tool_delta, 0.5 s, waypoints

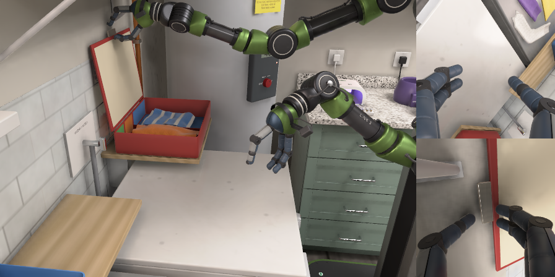R -315 189 1285, -88 47 10, 47 88 -6, 31, tips 0 -24 145, 12 23 147, -12 23 147. L 141 434 796, -40 88 -25, -75 -47 -47, 69, tips 0 43 145, 12 -42 147, -12 -43 147. Base. Camera 628, 0 42 91, 100 -1 0

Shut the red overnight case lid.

R501502507500500500499t500500501i500499500m500500500 L500500500500500500501t500500500i500500500m500500500 B500500500
